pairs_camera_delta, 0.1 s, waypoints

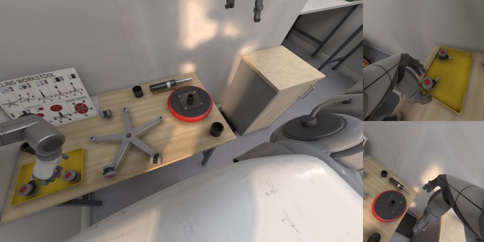R 188 -345 416, 0 54 84, -42 -76 49, 104, tips 9 -10 133, 26 112 135, 7 113 135, -11 43 72. L -527 195 576, -24 25 94, 35 -88 33, 63, tips 12 -11 134, 26 -91 135, 7 -91 135, -11 -43 71. Base. Head -25 57. Camera 1414, 0 -54 -84

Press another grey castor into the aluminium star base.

R: position x=+1 y=+0 z=+0 rotation rx=+0.1 ry=+0.0 rz=+0.0 thumb thumb_x=+0 thumb_y=+0 thumb_z=+0 index index_x=-1 index_y=+0 index_z=+0 ring ring_x=-1 ring_y=+0 ring_z=+0 | L: position x=-9 y=+29 z=+10 rotation rx=-7.7 ry=-5.4 rz=+7.1 grip=-1 thumb thumb_x=+0 thumb_y=+0 thumb_z=+0 index index_x=+1 index_y=+0 index_z=+0 middle middle_x=+0 middle_y=+0 middle_z=+0 ring ring_x=+0 ring_y=-1 ring_z=+0 | base forward=+0 left=-1 turn_left=+0.0
